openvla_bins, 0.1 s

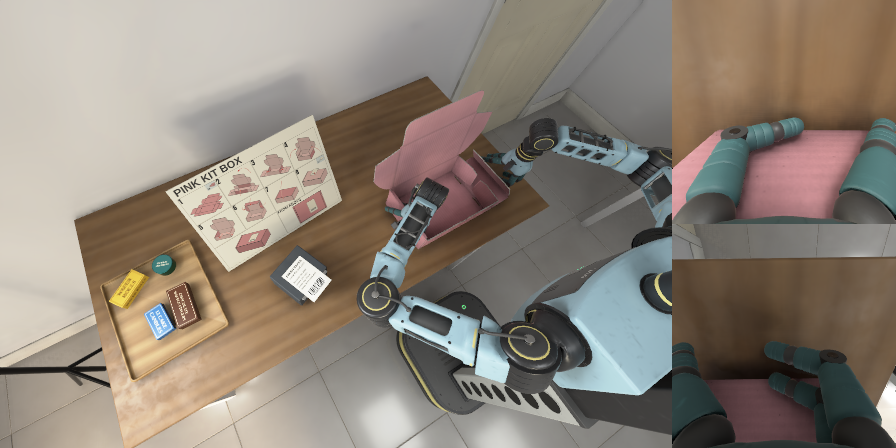R 563 -151 1038, -3 42 91, 48 80 -36, 66, tips 18 -92 115, 19 -10 116, -19 -9 116, -19 -95 112. L 227 20 975, -7 43 90, -49 -80 35, 65, tips 18 91 116, 19 10 115, -19 10 115, -19 93 114. Base. Camera 898, 1 -42 -91

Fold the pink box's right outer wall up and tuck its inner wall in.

121 128 120 120 117 133 149 128 128 128 128 128 128 128 127 127 128 129 130 128 128 128 128 128 128 151 128 128 128 128 128 128 128 128 128 128 128 128 128 128 128
